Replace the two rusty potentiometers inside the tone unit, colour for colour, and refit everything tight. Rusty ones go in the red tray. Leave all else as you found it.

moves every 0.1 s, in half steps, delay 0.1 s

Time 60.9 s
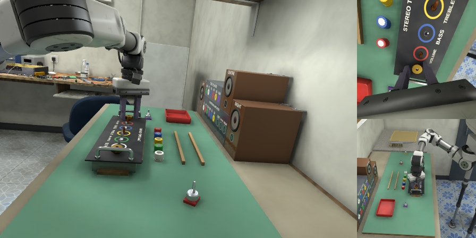C516 R465552427500600500416500445034e454488336

hold
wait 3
R497500500
hold
R497500500
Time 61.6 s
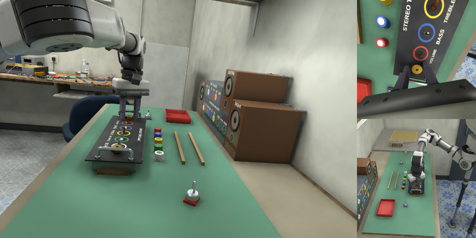C516 R465552427500600500417500445034e454488337

hold
hold
hold
R500500500500500500465
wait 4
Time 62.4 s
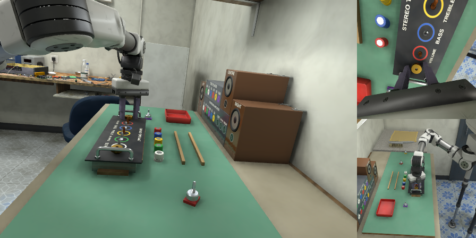C516 R464552427500600500417500445029e454488337

hold
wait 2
R500500500500486500500
R500500500500460500500
R500500500500428500500
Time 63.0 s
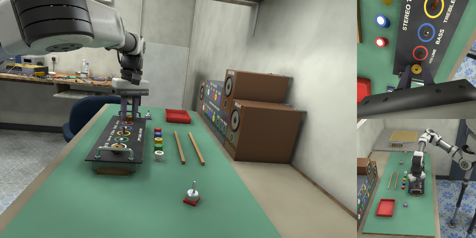C516 R464552427500600500418500442024e454488337

R500500500500404500500
R500500500500392500500
R500500500499388502500e510536500
R500500500499388502500
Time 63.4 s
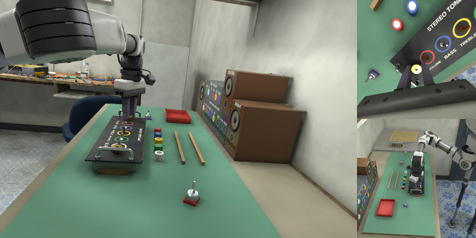C516 R464552427500600500469500405024e455493336

R500500500499388502500
R500500500499388502500
R500500500500388500500
R501500498500386500500
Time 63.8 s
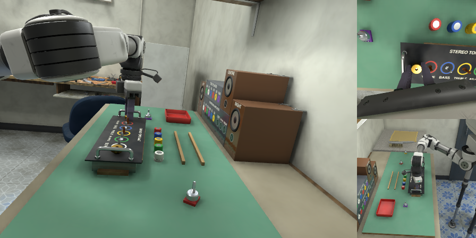C516 R464552427500600500549500413024e457500336

R501500498500386500500
R501500498499388502500e506528502
R501500498499388502500
R500500500499388502500e500496500
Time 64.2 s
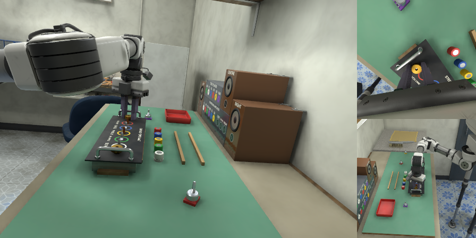C516 R464552427500600500597500477024e458506337

R501500498499388502500e498488499
R501500498499388502500
R501500498499386502500
R501500498499386502500e498492499
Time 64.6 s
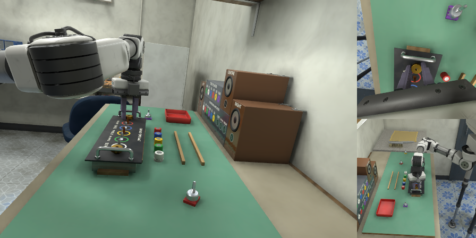C516 R464552427501600500583499556024e458506337

R501500498499388502500e497484498
R501500498499388502500
R501500498499388502500
R501500498499388502500e499490502
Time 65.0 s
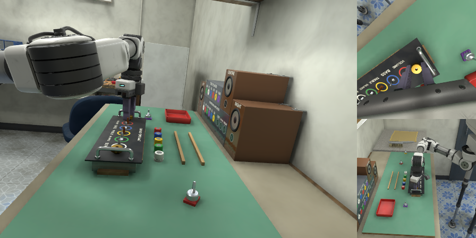C516 R464552427500600501515499599024e458506337

R501500498497388500500e497476500
R501500498497386500500
R501500498497386500500
R501500498500398500500
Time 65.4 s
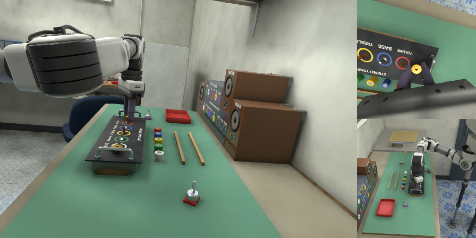C516 R464552427500600500437500578024e458506337

R500500500500416500500
R500500500500442500500
R500500500500472500500
hold
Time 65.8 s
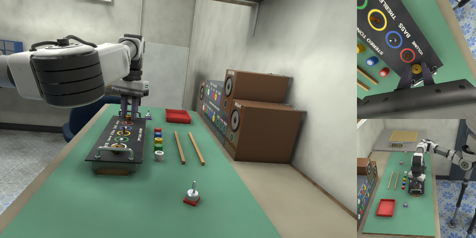C516 R464552427500600500404500527024e459509337

hold
R501500498500500500510
R501500498500500500504
hold
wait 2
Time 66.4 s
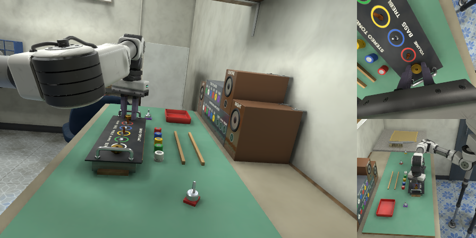C516 R464552427500600500403500523030e459509337

hold
R499500502500506500500
R499500502500528500500
R500500500500554500500
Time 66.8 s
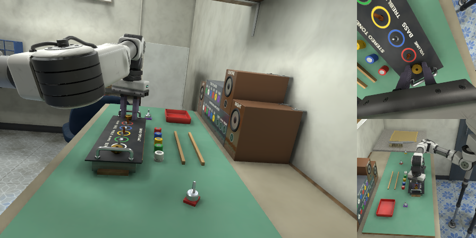C516 R464552427500600500403500525028e459509337

R500500500498582499500
R500500500498602499500
R500500500500610500500
R500500500501612498500
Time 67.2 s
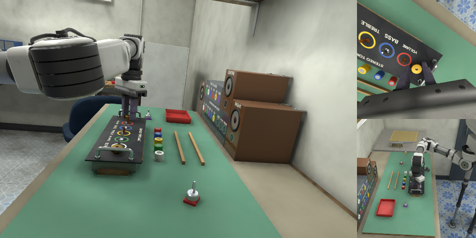C516 R464552427500600499431501572028e458506337

R500500500501614498500
R500500500500614500500
R500500500500612500500
R500498500500612500500
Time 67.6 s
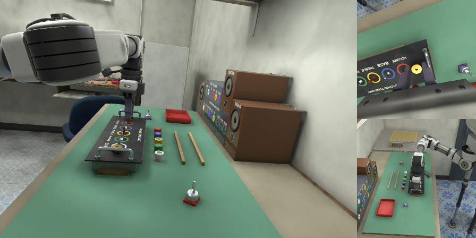C516 R464552427500600500507500600028e457500337

R500500500501612498500
R500500500501612498500
R500500500501612498500
R500500500500612500500
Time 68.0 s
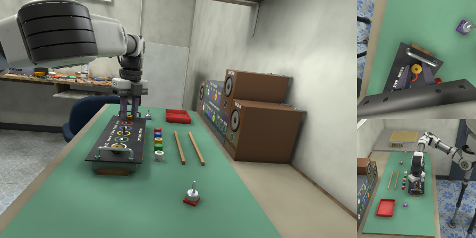C516 R464552427500600500578500563028e455494336

R500500500500612500500
R500500500500612500500e493480502
R500500500500612500500e501506498
R500500500501612498500
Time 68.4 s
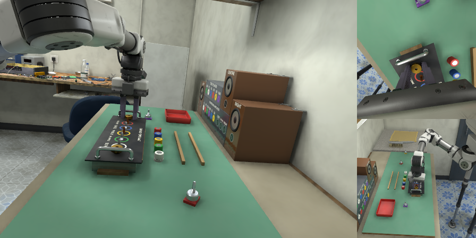C516 R464552427500600500599500486028e453488337

R500500500500612497500e500500500
R500500500498612499500e503506500
R502500501500612500500
R500500500500612500500e501502498
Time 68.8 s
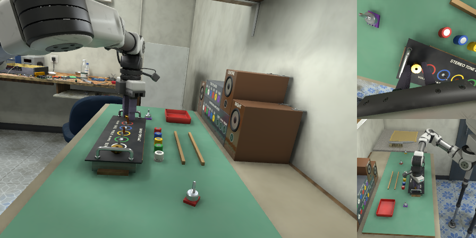C516 R464552427500600500557500418028e454488337

R500498500501612498500e501504498
R500500500500612500500e499496502
R500502500500612500500e500500503
R500500500498610499500e500498503
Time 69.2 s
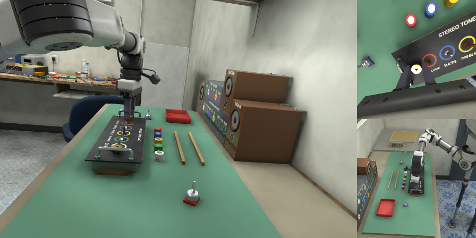C516 R464552427500600500479500402028e453488337

R500500500498594499500
R500500500500574500500
R500500500500542500500
R500500500
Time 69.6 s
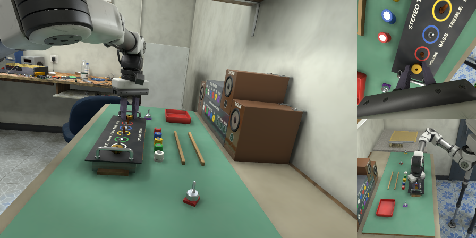C516 R464552427500600500421500438028e453485337

hold
hold
R500500500500500500471
hold
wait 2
